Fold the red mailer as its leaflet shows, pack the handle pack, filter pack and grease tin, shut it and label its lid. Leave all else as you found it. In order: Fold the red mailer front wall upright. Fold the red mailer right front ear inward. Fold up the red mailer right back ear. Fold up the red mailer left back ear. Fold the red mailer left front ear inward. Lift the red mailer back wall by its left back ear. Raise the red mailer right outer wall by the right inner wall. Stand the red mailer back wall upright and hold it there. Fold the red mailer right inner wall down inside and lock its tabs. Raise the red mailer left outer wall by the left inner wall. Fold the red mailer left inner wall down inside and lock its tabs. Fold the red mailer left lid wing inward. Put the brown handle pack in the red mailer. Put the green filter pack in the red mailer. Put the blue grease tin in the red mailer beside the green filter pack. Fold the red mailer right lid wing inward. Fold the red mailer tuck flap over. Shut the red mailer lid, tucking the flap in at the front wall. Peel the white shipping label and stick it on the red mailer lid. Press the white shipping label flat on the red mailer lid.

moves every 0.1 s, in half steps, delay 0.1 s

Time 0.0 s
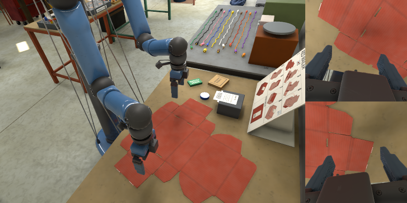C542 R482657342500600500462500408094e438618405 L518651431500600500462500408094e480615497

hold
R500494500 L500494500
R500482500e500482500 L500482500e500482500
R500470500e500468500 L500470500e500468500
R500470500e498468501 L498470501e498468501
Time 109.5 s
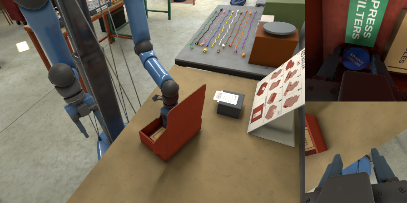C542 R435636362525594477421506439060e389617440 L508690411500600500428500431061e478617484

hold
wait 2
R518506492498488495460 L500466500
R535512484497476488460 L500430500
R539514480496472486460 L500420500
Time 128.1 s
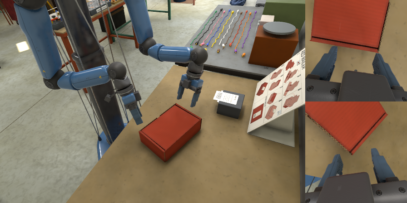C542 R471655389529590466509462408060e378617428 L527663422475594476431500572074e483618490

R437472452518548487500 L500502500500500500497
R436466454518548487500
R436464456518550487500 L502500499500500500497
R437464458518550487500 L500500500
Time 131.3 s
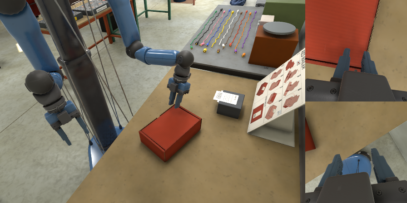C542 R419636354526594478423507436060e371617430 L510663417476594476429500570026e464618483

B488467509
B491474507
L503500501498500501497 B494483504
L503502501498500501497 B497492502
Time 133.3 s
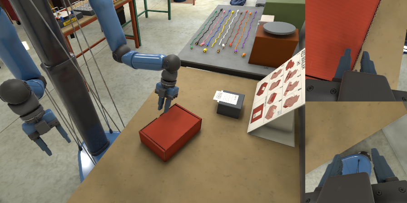C542 R406636346527594479425506434060e356617420 L500662410479596479416494554023e451617473

L549492487526446504500
L549490487526446504500
L549490487528448503500
L547490488528448503500
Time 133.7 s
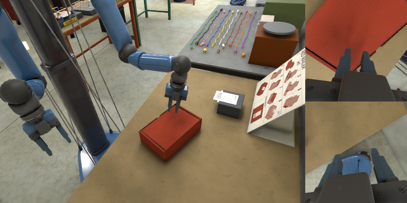C542 R407636346527594479425506434060e356617420 L511661407482598491402484513023e461612464

L547490492526446504500
L549492496524446505500
L548494500519446507500
L546494505510448508500
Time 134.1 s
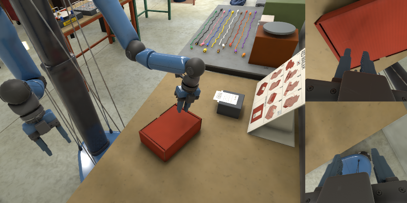C542 R407636346527594479425506434060e356617420 L522659405480598503406482470023e472604455

L545494513495448513500
L543494518483448516500
L544494524480448518500
L545494526480446518500
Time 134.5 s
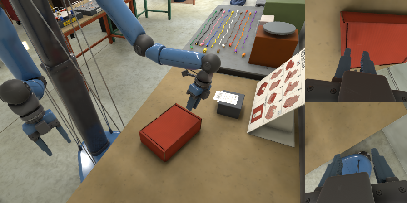C542 R407636346527594479425507434060e356617420 L532658407470595492428472436023e482599456

L543496527480446518500
L543496527479448516500
L541498528479448516500
L542496529480446518500
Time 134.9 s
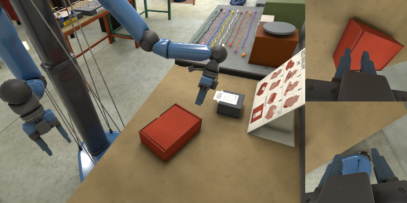C542 R407636346527594479425506434060e356617420 L542657413467587464464453419023e487599465

L542496529480446518500
L540498530479448516500
L536502532479448516500
L533502534481448515500
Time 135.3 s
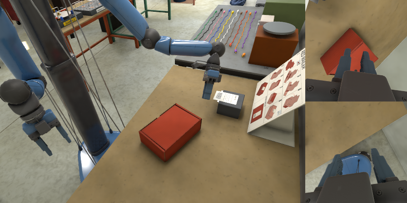C542 R407636346527594479425506434060e356617420 L551656420476575439505438422023e488600474

L525504535483448506500
L519508537487446491500
L514510540491446480500
L508510542494448476500
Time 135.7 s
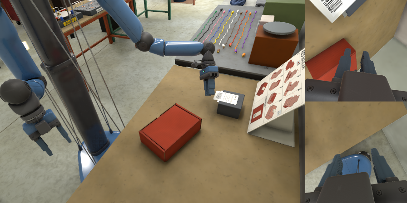C542 R407636346527594479425506434060e356617420 L557658428502565424536429439023e477608482

L503514545495446474500
L501516546497446473500
L501518546497446473500
L502518548495446474500
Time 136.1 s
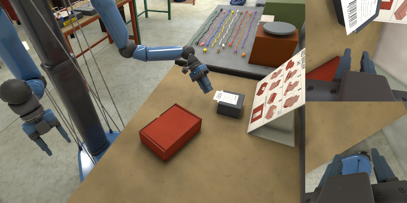C542 R407636346527594479425506434060e356617420 L558661438544558431543419459023e453617485

L500518548495446474500
L500516544496450476500
L499510527499468483500
hold
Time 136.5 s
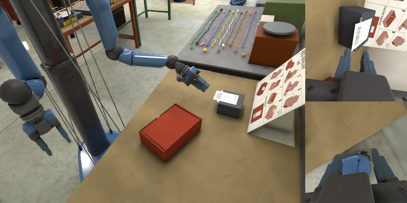C542 R407636346527594479425506434060e356617420 L558664448577544454539410479023e436619487

hold
hold
hold
hold
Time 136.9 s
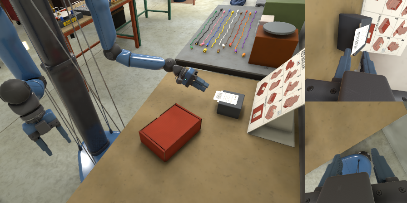C542 R407636346527594479425506434060e356617420 L558665449580542458537409480023e435619487

hold
hold
L518522487
L539542476
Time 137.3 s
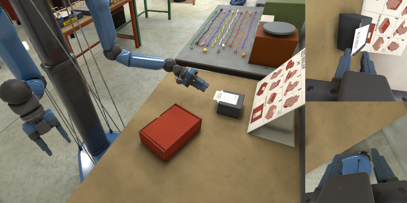C542 R407636346527594479425506434060e356617420 L558665449580542458537409480023e435619487

L546536475500498500500
L543522478
L537510479
L532502483500500500477
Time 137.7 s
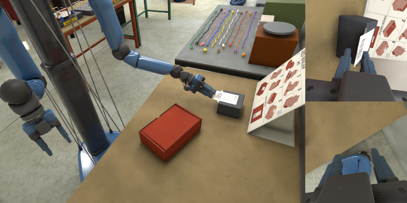C542 R407636346527594479425506434060e356617420 L568672443581542459537409481023e447618484

L520496491
L505492498
hold
hold
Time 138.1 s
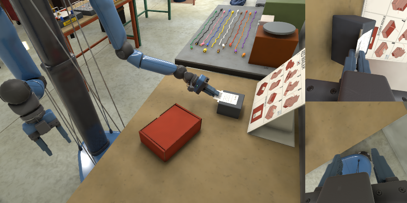C542 R407636346527594479425506434060e356617420 L572671442581542459537409481004e452618483

hold
hold
hold
hold
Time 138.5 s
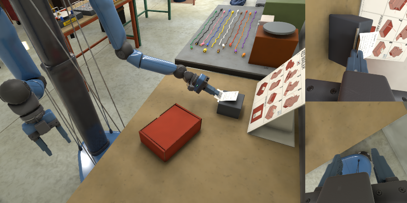C542 R406636346527594479425506434060e356617420 L572670441582540459536409481000e452618483

R531508510499484503491 L477488512
R562516520499468503500 L457464522
R570518523499462503500 L452444526
R570518523499462503500 L449442527
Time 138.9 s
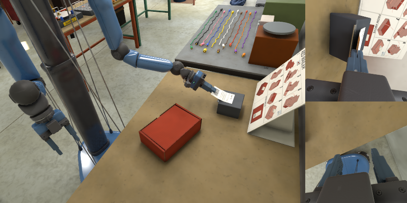C542 R415639348528594483436505423056e356618418 L566665444581542459537409481000e445619484

R568518524499462503500 L452440526
R570516523499462503500 L454444519500502500500
R572518524499462503500 L448454491500506500500
R572520524499462503500 L441462461498508501500
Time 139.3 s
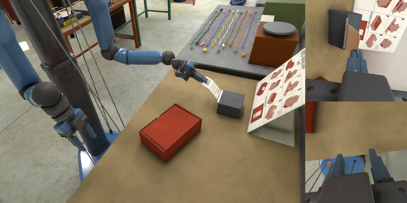C542 R431643354529595490461502408051e359619410 L555652449580542458537409480000e431619487

R572518523499462503500 L436466445500510500500
R570518523499462503500 L433468443500512500500
R568518524499462503500 L431476443499512498500
R570518523499462503500 L432484441499512498500
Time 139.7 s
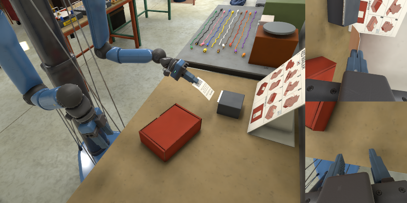C542 R446647359528596497489500401051e366619403 L541645437577543452536410477000e421618491

R570518523499462503500 L433494438500512500500
R570518523499464503500 L435502437498512501500
R570518523499464503500 L435510437498512501500
R569518522499462503500 L436512435500512500500
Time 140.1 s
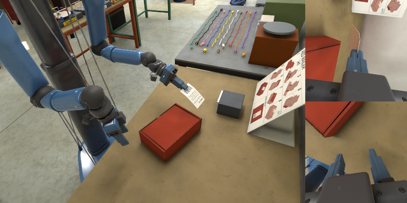C542 R462652365525597504518500402051e377618397 L526644424573542446534409475000e416617498

R570518523499462503500 L437516434500514500500
R570516523499464503500 L439518433500512500500
R570516523499464503500 L439518433500512500500
R570518523499462503500 L437518434498512501500
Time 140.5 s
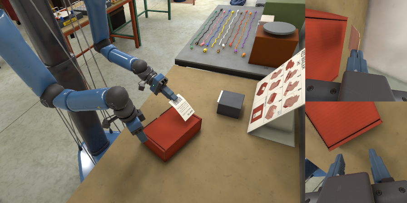C542 R478656370521597510546500411051e391615393 L512648409568542440531409471000e418616503

R570518523499462503500 L437520434498512501500
R564516521499466503500 L442518439500512500500
R539510513498478501500 L466510463
L490502487
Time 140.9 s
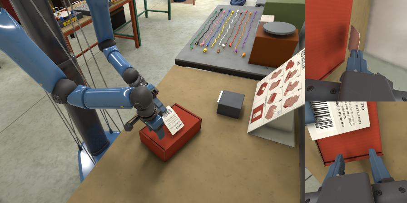C542 R492660375515598514568501426051e406609390 L499652395562542434528409469000e424617504

L497500499
hold
hold
hold
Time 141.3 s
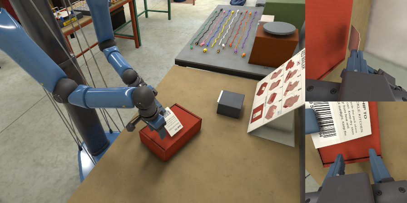C542 R492660375515598514569500427051e407608390 L499652395562542434529409469000e425617504

R501500497
hold
L501500502
hold
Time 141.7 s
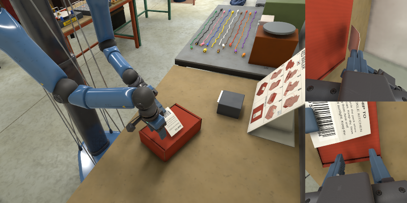C542 R492660374515598514568500427051e407608390 L499652395562542434529409469000e425617504

hold
hold
hold
L497504499
L496518500
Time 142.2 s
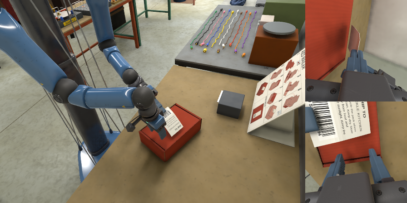C542 R492660375515598514568500427051e407608390 L499652395562542434529409469000e425617504

R501500502 L495534502
R516504515 L492546510
R534510531 L486552517
R545518541 L485552516
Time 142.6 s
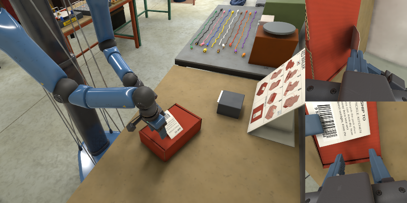C542 R494660376515598514568500427051e409608391 L498659396562542434528409469000e425617504

R549526546 L491546509
R542532540 L497526503
R531530530 L498508501
R516524517
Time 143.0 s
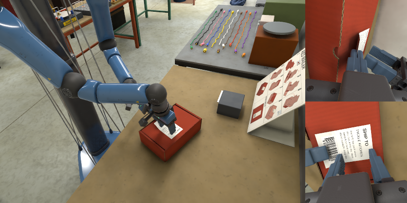C542 R504666385515598514569500427051e417603393 L496668398562542434529409469000e425617504

R508516507
R501514502
R500512500 L500500500501500502514
hold
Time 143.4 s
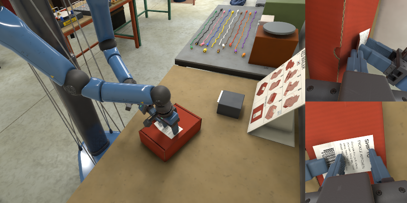C542 R506670387515598514568500427050e419601394 L496668398562542434529409469000e425617504

hold
hold
hold
hold
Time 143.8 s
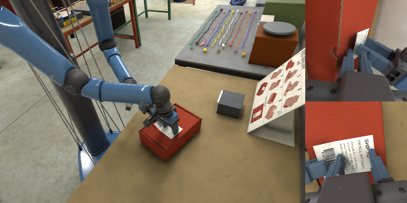C542 R506670388515598513568499427050e419601394 L496668398562542434529409469014e425617504

hold
L499502503
L497500503
L494498507500500500500
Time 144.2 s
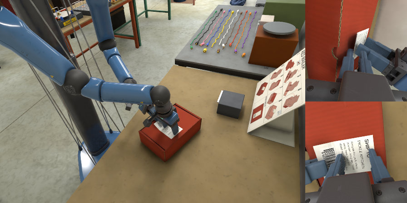C542 R506670388516598513568499427050e419601394 L496668398562542434529409469014e425617504

L490494511
L481488522
L471482533
R496500502 L463470541
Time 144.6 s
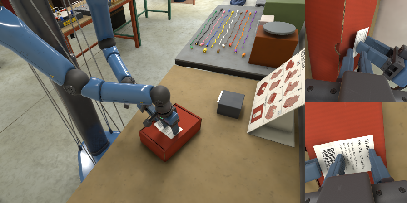C542 R506670387516598513568499427050e419601394 L493666401562542434529409469014e424616508

R495490504 L463454545500500500540
R488488512 L481446559500500500540
R482492519 L499446571500500500540
R485500516 L505452570500500500540
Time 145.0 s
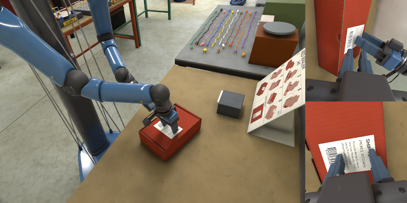C542 R505669389515598514568500427051e418603394 L486657412562543434529410469014e419611522

R490506507 L506458563500500500540
R496510502 L508462556499500498537
R500510500 L508466547
R502508499 L507470541500500500500
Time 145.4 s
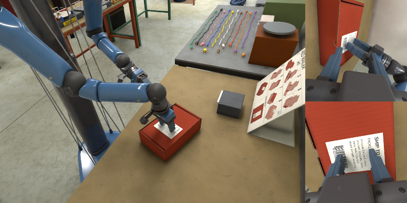C542 R503670391515598514568500427051e415604395 L487648427562543434529410469062e403604527

R500508500 L505472541
R498504501 L504478533
R496496502 L502488514
R494488507
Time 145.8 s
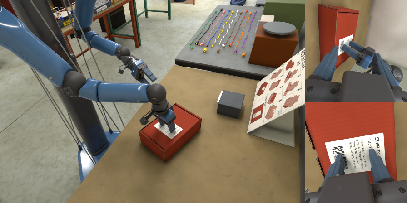C542 R503670391516598514568499427051e415604395 L488641435562543434529410469070e388600520

R488488517
R482498519
R488506512
R494512505
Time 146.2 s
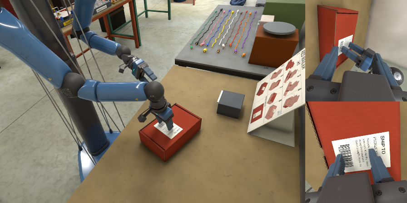C542 R500669394515598514568500427051e412606397 L489641435562543434529410469070e388600519

R498514501
R500512500
hold
hold
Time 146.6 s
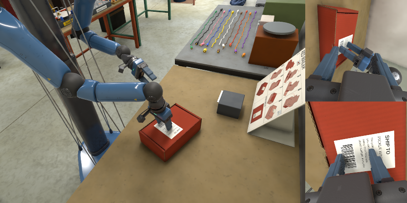C542 R500670394516598514568499427050e412607397 L488641436562543434529409469070e388600519

R496478495
R486448489503500501529
R465440470
R437454452
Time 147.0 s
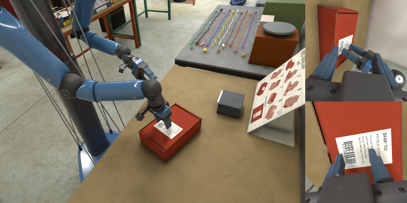C542 R498665393515598514568500427051e410608397 L489641436562543434529410469070e388600519

R424462444
R424462442
R425462441
R432466445
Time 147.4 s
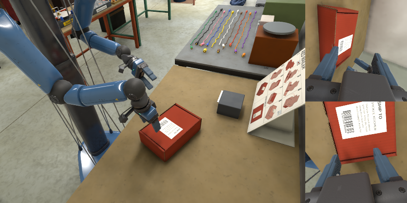C542 R483656382516598515568500427075e399613394 L488641435562543434529409469070e388600519

R457480467
R486492489
hold
R500500500
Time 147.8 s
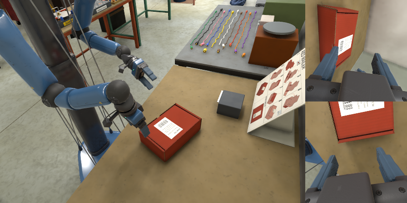C542 R474651374516598515568500427079e393615393 L488641435562543434529410469070e388600519

hold
hold
hold
hold
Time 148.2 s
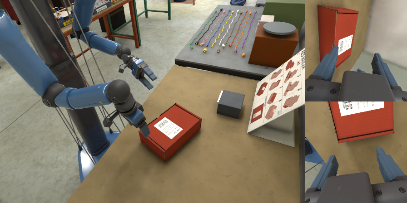C542 R474651374515598515568500427079e393615393 L488641436562543434529410469070e388600519

hold
hold
hold
hold
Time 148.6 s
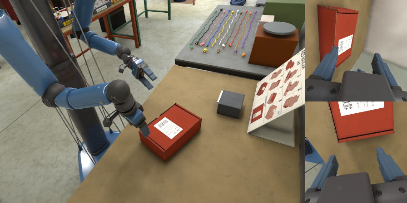C542 R474651374515598515568500427079e393615393 L488641435562543434529410469070e388600519

hold
